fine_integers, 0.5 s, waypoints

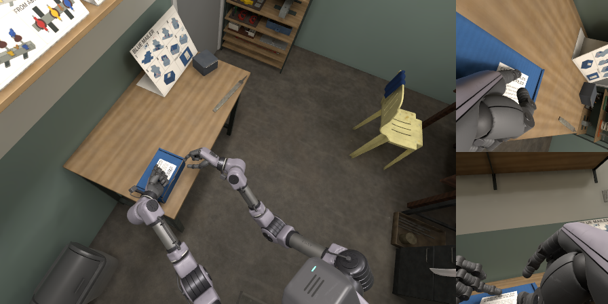R 748 -92 970, 47 76 -45, 81 -16 56, 8, tips 15 30 124, 22 62 125, 5 44 75, -11 40 66, -27 38 59. L 780 -5 988, 12 -99 12, -61 2 79, 0, tips 31 -83 87, 30 -143 98, 5 -40 64, -11 -38 59, -27 -36 54. Base. Camera 406 116 1940, 24 -35 -90, -68 -73 10
74847,-9197,96979,-16739,-19113,-15340,811,1512,2982,12391,2182,6236,12515,500,4351,7453,-1128,3970,6558,-2708,3772,5908,77999,-529,98783,14327,-3848,6287,0,3106,-8322,8749,3027,-14312,9761,500,-4000,6378,-1126,-3789,5897,-2689,-3643,5443,0,0,0

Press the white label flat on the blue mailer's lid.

74822,-9159,96964,-16736,-19109,-15338,845,1508,2999,12388,2190,6165,12525,500,4353,7465,-1145,3968,6569,-2738,3766,5868,78364,159,98554,14370,-3770,6233,0,3108,-8326,8745,3132,-14854,9008,500,-4004,6442,-1132,-3834,5953,-2701,-3643,5436,41,-37,0
